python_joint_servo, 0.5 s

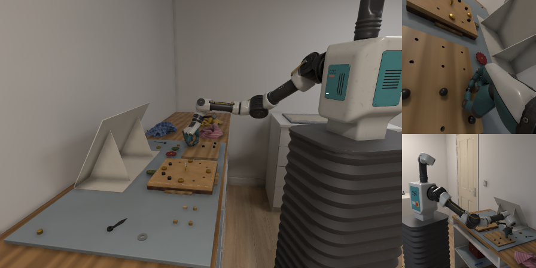R joints 23 49 64 76 -75 -62, 463 -526 25, 0 0 -100, 77 64 0, 3, tips 18 33 106, 18 58 108, 7 44 66, -10 41 58, -21 40 53. Torso joints 391. Base. Camera 635 620 434, -18 -94 -28, -98 19 0
arm.servo_j([0.407, 0.852, 1.123, 1.330, -1.317, -1.077])
arm.gripper.move(0.003)
arm.move_thumb(0.018, 0.033, 0.106)
arm.move_index(0.018, 0.058, 0.108)
arm.move_middle(0.007, 0.044, 0.066)
arm.move_ring(-0.010, 0.041, 0.058)
arm.move_little(-0.021, 0.040, 0.053)
torso.move(0.391)
base.move(0.000, 0.000, 0.000)

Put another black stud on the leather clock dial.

arm.servo_j([0.371, 0.851, 1.361, 1.286, -1.347, -0.857])
arm.gripper.move(0.000)
arm.move_thumb(0.018, 0.038, 0.104)
arm.move_index(0.020, 0.051, 0.104)
arm.move_middle(0.007, 0.045, 0.063)
arm.move_ring(-0.010, 0.043, 0.056)
arm.move_little(-0.021, 0.041, 0.051)
